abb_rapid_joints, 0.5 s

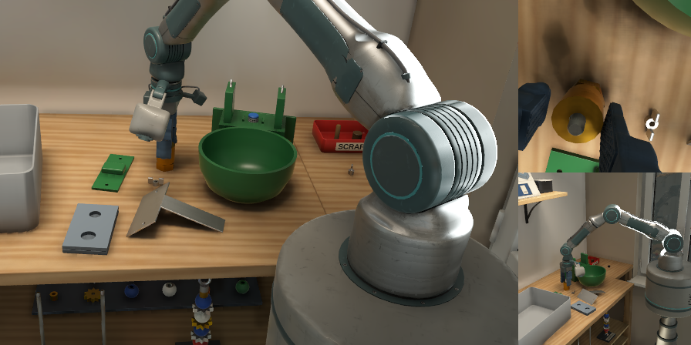R joints -44 61 74 0 45 -51, 511 468 51, 0 0 -100, -100 -9 0, 48. Torso joints 310. Base. Camera -701 149 741, 86 8 -50, 14 -99 9
MoveAbsJ [-44.1,60.9,74.1,0.4,44.7,-51.3], vmax, fine, tool0;
g_MoveTo 48.5;
Set_torso [310.3];
Set_base [0.0,0.0,0.0];

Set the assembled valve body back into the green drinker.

MoveAbsJ [-44.1,61.2,73.6,0.4,45.0,-51.3], vmax, fine, tool0;
g_MoveTo 30.5;
